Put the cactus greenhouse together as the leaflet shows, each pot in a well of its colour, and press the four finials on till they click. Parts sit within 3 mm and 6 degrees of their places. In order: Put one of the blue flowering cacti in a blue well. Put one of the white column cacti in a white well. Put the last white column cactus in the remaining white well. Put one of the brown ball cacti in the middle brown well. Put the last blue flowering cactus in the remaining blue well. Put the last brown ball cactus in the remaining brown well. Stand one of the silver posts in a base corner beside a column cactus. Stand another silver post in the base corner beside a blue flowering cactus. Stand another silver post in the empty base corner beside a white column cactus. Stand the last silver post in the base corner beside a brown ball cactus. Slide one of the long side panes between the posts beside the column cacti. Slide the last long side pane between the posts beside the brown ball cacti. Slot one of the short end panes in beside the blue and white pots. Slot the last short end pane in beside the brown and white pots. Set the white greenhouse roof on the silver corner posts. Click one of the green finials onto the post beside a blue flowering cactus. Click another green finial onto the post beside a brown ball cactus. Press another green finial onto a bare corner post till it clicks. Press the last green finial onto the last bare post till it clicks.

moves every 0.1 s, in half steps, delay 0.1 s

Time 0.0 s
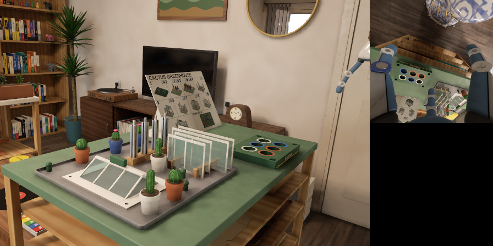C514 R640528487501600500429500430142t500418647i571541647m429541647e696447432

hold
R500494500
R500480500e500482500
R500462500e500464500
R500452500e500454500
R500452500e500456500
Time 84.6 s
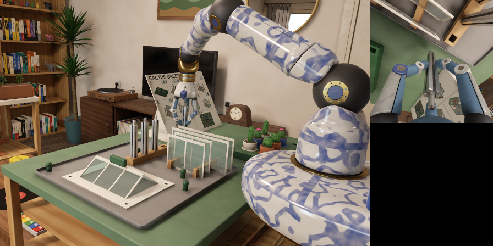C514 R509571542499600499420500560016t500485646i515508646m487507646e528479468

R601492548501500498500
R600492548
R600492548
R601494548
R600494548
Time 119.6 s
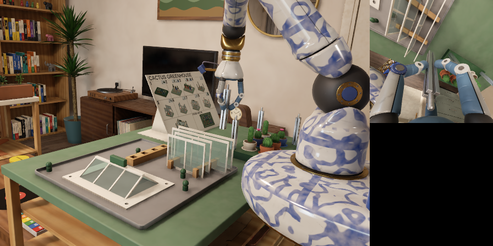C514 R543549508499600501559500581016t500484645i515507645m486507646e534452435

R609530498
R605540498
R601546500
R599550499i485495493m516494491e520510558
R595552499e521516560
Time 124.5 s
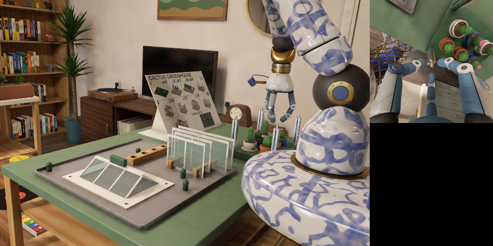C514 R575556507503600501561497579024t500480646i518510646m483510646e542450444

R401500492495498504500t500506498i492495497m509495497
R398500490497498505500t500502499i499499499m502499499e466512471
R398500490497500505500t500505498i495497498m505497498
R398502490497500505500t500497501i503502502m495503502
R398504493495498504500
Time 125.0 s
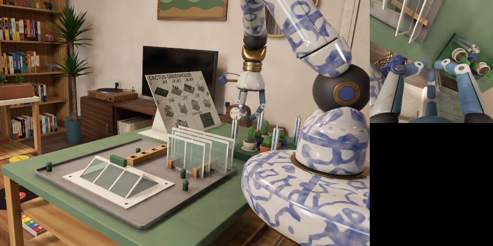C514 R549556505500600498560502580013t500484645i513507644m488507644e533453437

R399510491495498504500t500497502
R399518491497500505500t500499501m498501501
R404524491497500505500
R419528493
R438532495498500503500
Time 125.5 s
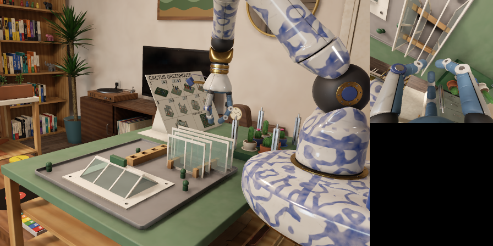C514 R521561502497600495560506580022t500481647i516509646m483510646e525459434

R464524495e481520501
R487510499
hold
hold
hold
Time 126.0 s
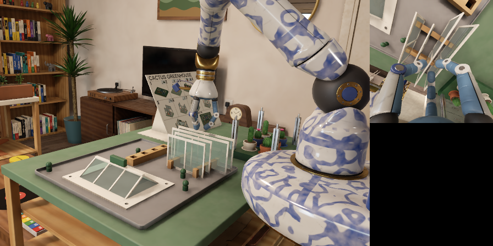C514 R516564502496600494560507580022t500481647i516509646m483510646e522462435

R500504500
R500522500
R500542500502498501500
R500544500
R500536500
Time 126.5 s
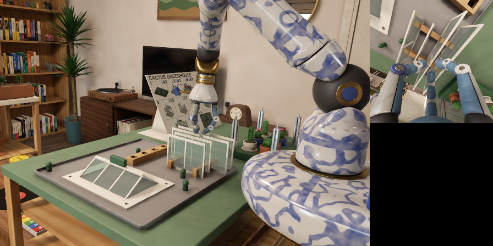C514 R516570502496600495559507580022t500481647i516509646m483510646e520465437

R500518500
R500506500
hold
hold
R500500500t500505500i497498500m504498500
R500502500
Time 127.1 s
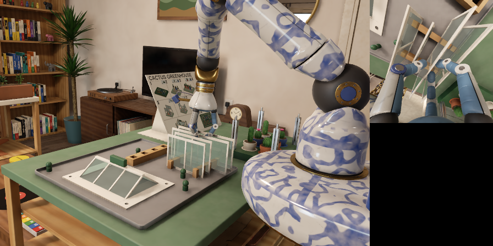C514 R516574502496600495559506580020t500482647i516509646m484509647e520466438

Rt500505500i496498500m504497500
Rt500505500i496498500m504497500
Rt500505500i496498500m504497500
Rt500505500i496498500m505498500
Rt500500499i496498500m503499500
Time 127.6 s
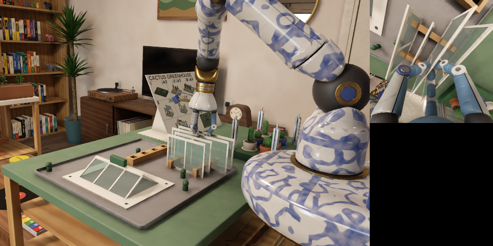C514 R516574502496600495559506580007t500489647i510506647m490506647e520466438

Rt500499499i496497500m500500499
Ri495497499
R501496498i495496500
R503476499t500506497i493495495m508495496
R502450501t500517490i481488484m521487486
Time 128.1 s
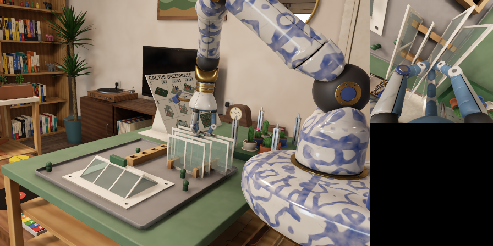C514 R516572502496600495559506580003t500488646i505504647m491505646e520465437

R500426500t500526483i471482471m531482474e518472476
R500410500t500527482i470482470m531482472e521468471
R498398499
R502392501
R510392510498492499500
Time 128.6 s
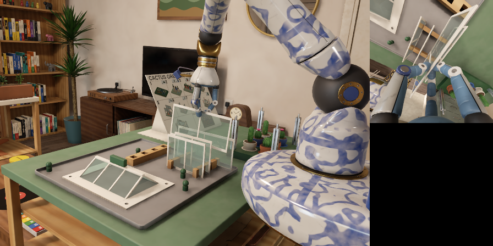C514 R516548502495600496559506580000t500491645i505503645m495504644e528455430

R519402520500484500500
R531428531500474500500
R539452541503466499500e519492527
R541474544503462499500
R541490544503462499500
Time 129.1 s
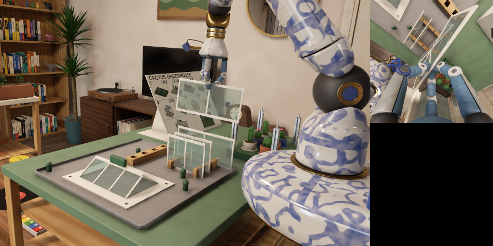C514 R524531510496600496537505593000t500491645i505503645m495504644e535450434

R543496545503462499500
R543498545503462499500
R544500544502464501500
R544500544502464501500
R543498545503462499500
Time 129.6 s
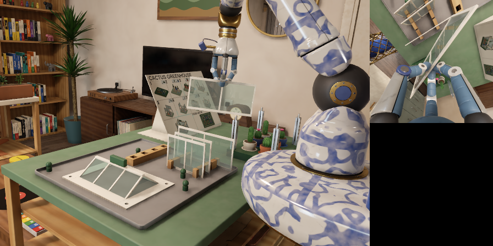C514 R536531522497600496503504600000t500491645i505503645m495504644e540451445

R543498545504462500500
R544498544504462500500
R544500544503462499500
R541500544503462499500e512516539
R541500544503462499500
